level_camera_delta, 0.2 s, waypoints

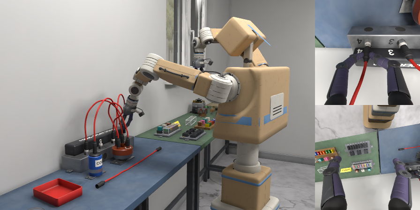R 240 124 1635, 0 100 0, -63 0 -78, 126, tips 0 -74 146, 0 74 147. L -181 343 1465, -31 92 25, -46 9 -88, 9, tips 0 10 144, 0 -15 146. Base. Camera 465, 0 15 99, 100 0 0

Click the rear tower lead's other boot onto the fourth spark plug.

R500500500500500500500i500500500 L501513500500500500491t500462471i500555446 B500500500
